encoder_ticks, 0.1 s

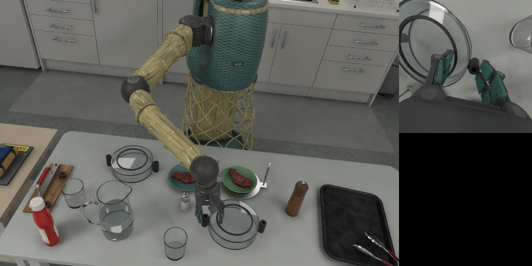R joints 82 37 96 67 90 82 43, 948 -261 95, 4 16 -99, -23 -96 -17, 59. Torso joints 568. Base. Camera 1621 -478 1071, -74 16 -65, 16 99 7
2981,2468,3142,2811,3077,2982,2534,59,568,0,0,2048

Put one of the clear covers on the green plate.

2985,2471,3144,2817,3081,2984,2537,50,568,0,0,2048
